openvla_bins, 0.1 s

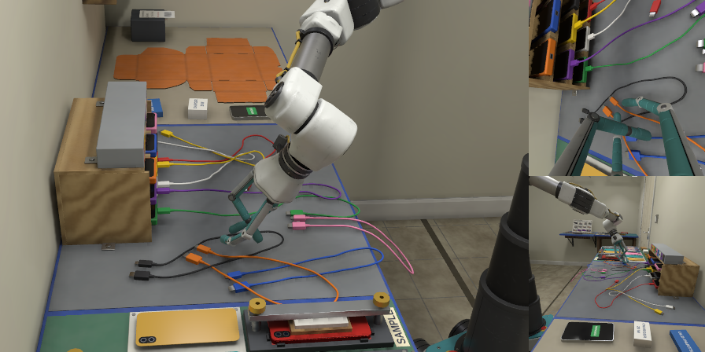R -69 95 1205, -56 56 61, 71 71 1, 46, tips 0 53 155, 15 9 199, -15 9 199. Base. Camera 1596, 5 -86 -50

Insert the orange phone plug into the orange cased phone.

123 130 129 128 128 128 67 128 128 128 128 128 128 128 128 128 128 128 128
